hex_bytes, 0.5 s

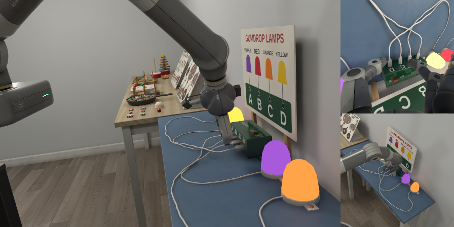R 126 302 872, 11 90 43, -6 -42 90, 54, tips 0 -40 176, 30 125 157, 0 38 178, -30 121 160. Camera 400, -3 25 97, 99 12 0

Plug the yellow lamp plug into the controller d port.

980AC14A5A9C694746A338008008008008008008008008008008137FB
